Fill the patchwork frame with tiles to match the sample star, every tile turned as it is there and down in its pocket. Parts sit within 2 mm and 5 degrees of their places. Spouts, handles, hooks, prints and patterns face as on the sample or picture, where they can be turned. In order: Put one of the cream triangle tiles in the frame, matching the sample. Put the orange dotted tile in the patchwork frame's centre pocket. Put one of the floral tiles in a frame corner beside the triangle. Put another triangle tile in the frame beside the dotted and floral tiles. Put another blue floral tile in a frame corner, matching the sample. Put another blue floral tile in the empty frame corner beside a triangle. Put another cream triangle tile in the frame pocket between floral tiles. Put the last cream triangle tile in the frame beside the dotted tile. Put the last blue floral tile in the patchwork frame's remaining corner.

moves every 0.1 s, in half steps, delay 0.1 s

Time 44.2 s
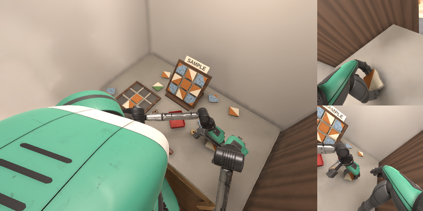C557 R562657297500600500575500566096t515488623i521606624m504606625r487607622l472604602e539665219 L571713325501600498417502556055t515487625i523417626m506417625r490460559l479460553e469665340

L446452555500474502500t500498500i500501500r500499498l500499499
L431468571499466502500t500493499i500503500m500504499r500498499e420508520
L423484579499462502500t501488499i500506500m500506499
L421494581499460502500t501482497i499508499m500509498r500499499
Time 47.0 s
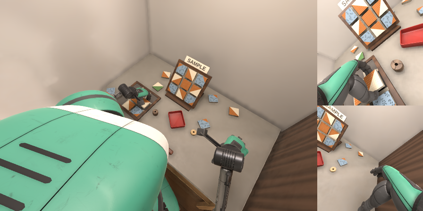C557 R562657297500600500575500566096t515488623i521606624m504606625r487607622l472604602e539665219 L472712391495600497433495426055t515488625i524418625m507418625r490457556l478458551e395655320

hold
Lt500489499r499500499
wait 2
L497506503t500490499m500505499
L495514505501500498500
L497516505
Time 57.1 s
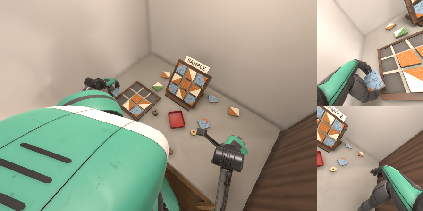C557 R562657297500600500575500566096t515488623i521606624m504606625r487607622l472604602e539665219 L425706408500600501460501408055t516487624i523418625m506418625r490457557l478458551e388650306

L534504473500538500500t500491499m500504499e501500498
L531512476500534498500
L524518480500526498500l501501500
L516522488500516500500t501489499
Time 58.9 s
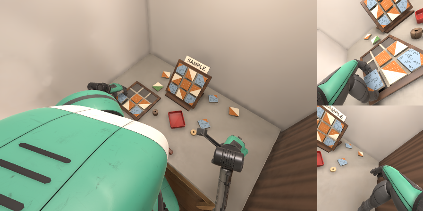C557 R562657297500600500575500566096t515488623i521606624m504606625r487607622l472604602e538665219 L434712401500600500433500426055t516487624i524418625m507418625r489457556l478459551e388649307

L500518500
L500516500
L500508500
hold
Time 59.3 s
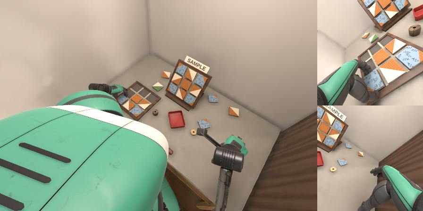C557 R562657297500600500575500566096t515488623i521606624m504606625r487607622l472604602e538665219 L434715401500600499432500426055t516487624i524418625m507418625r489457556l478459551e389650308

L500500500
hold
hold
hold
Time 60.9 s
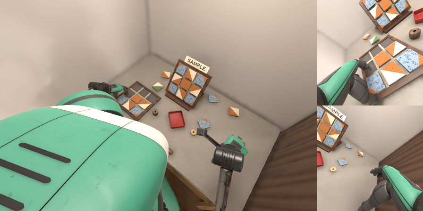C557 R562657297500600500575500566096t515488623i521606624m504606625r487607622l472604602e538665219 L437709400500600499432500427073t516497624i524409625m507409625r490459560l478460555e388649307

L587478470500510500500t499501500r500500504l500500503
L602486464500512500500r500500502l500500502
L608492463500514500500r500500502
L608496463500514500500
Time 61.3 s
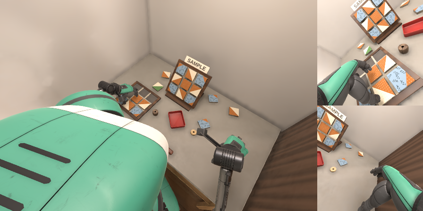C557 R562657297500600500575500566096t515488623i521606624m504606625r487607622l472604602e538665219 L457706393500600500426499433074t515498624i524409625m507409625r490459565l478461559e391652309

L609498465500512500500l501500501
L609500465500512500500
L610498462500514498500
L610498462500514498500r500501501
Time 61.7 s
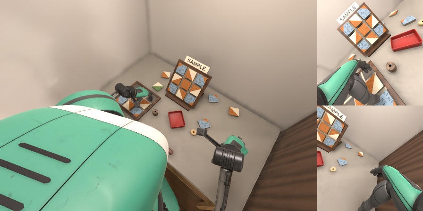C557 R562657297500600500575500566096t515488623i521606624m504606625r487607622l472604602e538665219 L480707386499600500420499440074t515498624i524409625m507409625r490459566l479461559e398659316

L608498463502514500500
L608498463500514500500
L608498463500514498500
L609498465500512498500
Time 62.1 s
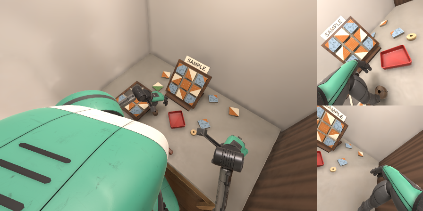C557 R562657297500600500575500566096t515488623i521606624m504606625r487607622l472604602e538665219 L503706378499600500414499449074t515498624i524409625m507409625r490460566l479461559e410666323

L608500463500512500500e578532522
L608500463500514500500
L608498463500514498500
L609498465501512498500
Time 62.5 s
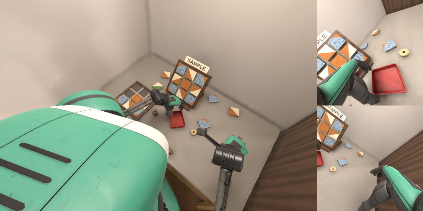C557 R562657297500600500575500566096t515488623i521606624m504606625r487607622l472604602e539665219 L526707370499600500410499457074t515498624i524409625m507409625r490460566l479461559e427671328

L608498463501512498500
L608498463500514500500
L608500463500514500500
L607502465500512498500
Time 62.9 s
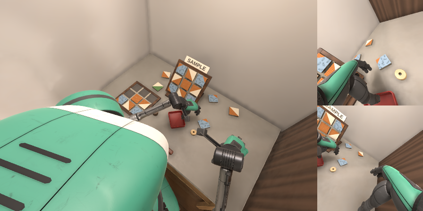C557 R562657297500600500575500566096t515488623i521606624m504606625r487607622l472604602e539665219 L549707362499600500406499466074t515498624i524409625m507409625r490460566l479461559e447673331

L593506469500512498500
L578510472501510498500e563488505
L551516481501506498500e538488511
L527518491500502498500e516492513
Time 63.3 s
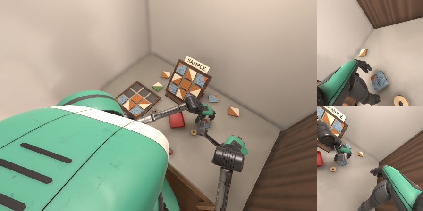C557 R562657297500600500575500566096t515488623i521606624m504606625r487607622l472604602e538665219 L565709357499600501404500473074t515498624i524409625m507409625r490460566l479461559e461670332

L508512498
L502504500
hold
hold
hold
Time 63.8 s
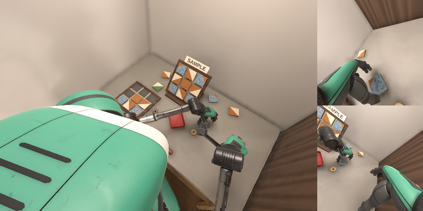C557 R562657297500600500575500566096t515488623i521606624m504606625r487607622l472604602e538665219 L567711356500600500404500473074t515498624i524409625m507409625r490460566l479461559e461670333

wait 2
L496514501501502498500
L492528502501504498500t500498500i500503500m500503500
L492536502t500492500i500508500m500509500
L496534501500502498500t500496500i499502500m500502500
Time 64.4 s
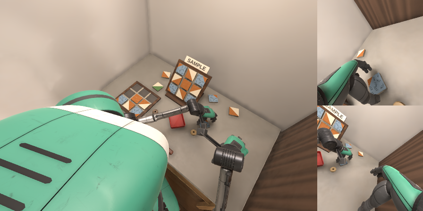C557 R562657297500600500575500566096t515488623i521606624m504606625r487607622l472604602e538665219 L566714357501600501403501474071t515497624i524411625m507411625r490460566l479461559e460670333

L498526500t501481499i499509500m500508499r500499498l500500498
L500516500t500498500i500504500m500504500r500500499l500501500
Lt500498500i500504500m500504500l500500501
Lt501487499i500506500m500506500r500500499l501500500
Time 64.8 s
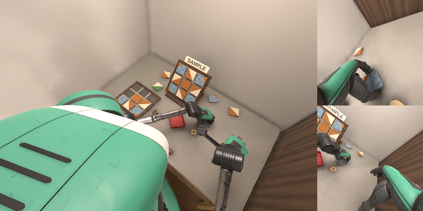C557 R562657297500600500575500566096t515488623i521606624m504606625r487607622l472604602e538665219 L566719357502600501403502475057t515489625i524417625m507417625r490460565l478461559e459671333

Lt502470495i499512499m499511498r500500497l501500497
Lt503464491i499515498m499514496l501500497
Lt502472494i499513498m499512497r500500497l501500497
Lt501477496m500512498r500500497l501499498
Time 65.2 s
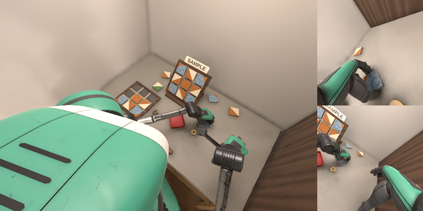C557 R562657297500600500575500566096t515488623i521606624m504606625r487607622l472604602e538665219 L565719357502600501403502475053t515486624i524417625m506417625r490460562l479461556e459671333

L500498500t500485498i499509499m500509499l500500498
L500486500t500490499i500506500m500506500r500499497l500500498
L498470500t500492499i500505500m500505499l500500498
L493444504500502500500t500494499i500504500m500504499r500499498l500499498
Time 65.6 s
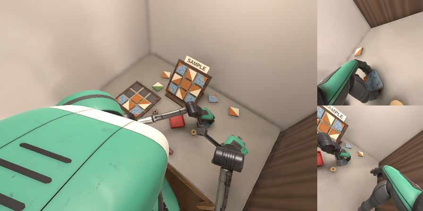C557 R562657297500600500575500566096t515488623i521606624m504606625r487607622l472604602e538665219 L565716357502600501403502475055t515487625i524417625m506418625r490459559l479461553e459671333

L482430509500506500500t500495500i500503500m500503500r500499499l500499499
L451446527500516500500t500493500m500503500r500499500l500499500
L418474545500528502500t501489499i499505500m500505499
L401494558499534502500t501485499i499506500m500507499r500499499l500499499
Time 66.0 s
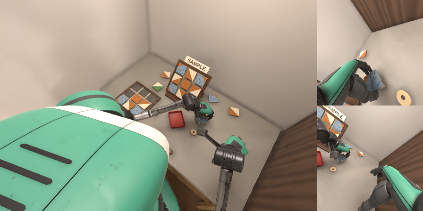C557 R562657297500600500575500566096t515488623i521606624m504606625r487607622l472604602e538665219 L556706362501600501401502486055t515488625i524418625m507418625r490459558l478459553e451669340

L400498560498536500500t501485498i499507499
L399502558498536500500r500499498
L399502558498534500500t501487499
L399502558499534502500t501489499i500506500m500506499l500500499e435468529
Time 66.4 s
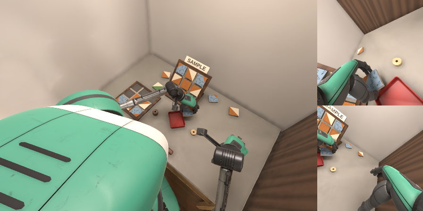C557 R562657297500600500575500566096t515488623i521606624m504606625r487607622l472604602e538665219 L535706374502600499401502511054t515487624i523418625m507418625r490457557l478459552e433662349

L400502560499534502500t501491499i500505500m500505499
L400502560498536500500t501491499i500504500m500504499
L400500560500536500500t500492499
L399502558500534502500t500491499
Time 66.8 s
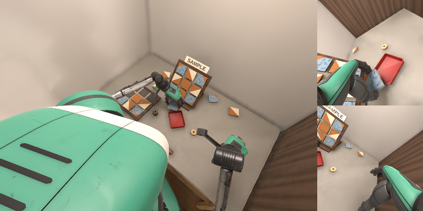C557 R562657297500600500575500566096t515488623i521606624m504606625r487607622l472604602e539665219 L514705386502600499407502536055t515488624i524418625m507418625r490457556l478459551e423656354

L401502558499534502500t500489499i499505500m500505499
L401504558498534500500
L403510557498534500500
L416518550499530502500
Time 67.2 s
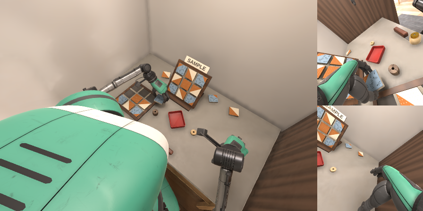C557 R562657297500600500575500566096t515488623i521606624m504606625r487607622l472604602e539665219 L494706398501600497418503558055t515488624i523418625m507418625r490457556l478459551e418650358

L432524542500524502500t501488499
L459528525500514502500
L481528513500506502500
L495518503
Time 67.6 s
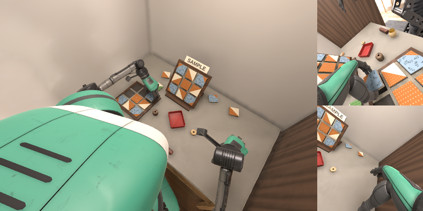C557 R562657297500600500575500566096t515488623i521606624m504606625r487607622l472604602e539665219 L484711404501600497426503567055t515487624i523418625m507418625r490457556l478459551e420648360

hold
hold
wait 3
L501500504500502500500
L503504505500502498500
